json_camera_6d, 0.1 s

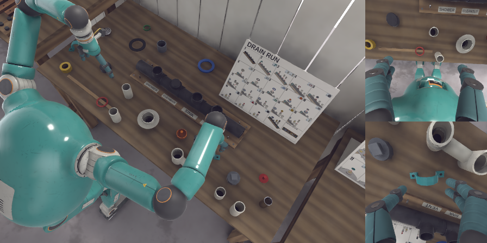R 109 107 1068, 1 45 90, -98 -17 9, 79, tips 0 -49 145, 12 48 147, -12 48 147. L -335 -222 1033, 0 45 89, 78 56 -28, 126, tips 0 75 145, 12 -74 147, -12 -74 147. Base. Camera 1101, 1 -45 -89
{"right": {"position": [0.109, 0.107, 1.068], "rotation": [-0.189, 0.879, -0.437, -0.982, -0.167, 0.089], "gripper": 0.079, "thumb": [0.000, -0.049, 0.145], "index": [0.012, 0.048, 0.147], "middle": [-0.012, 0.048, 0.147]}, "left": {"position": [-0.335, -0.222, 1.033], "rotation": [0.622, -0.697, 0.357, 0.783, 0.556, -0.278], "gripper": 0.126, "thumb": [0.000, 0.075, 0.145], "index": [0.012, -0.074, 0.147], "middle": [-0.012, -0.074, 0.147]}, "base": [0.000, 0.000, 0.000]}

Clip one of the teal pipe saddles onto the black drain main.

{"right": {"position": [0.108, 0.110, 1.076], "rotation": [-0.190, 0.880, -0.436, -0.982, -0.167, 0.090], "gripper": 0.075, "thumb": [0.000, -0.046, 0.145], "index": [0.012, 0.046, 0.147], "middle": [-0.012, 0.046, 0.147]}, "left": {"position": [-0.335, -0.222, 1.033], "rotation": [0.622, -0.697, 0.357, 0.783, 0.557, -0.278], "gripper": 0.126, "thumb": [0.000, 0.075, 0.145], "index": [0.012, -0.074, 0.147], "middle": [-0.012, -0.074, 0.147]}, "base": [0.000, 0.000, 0.000]}
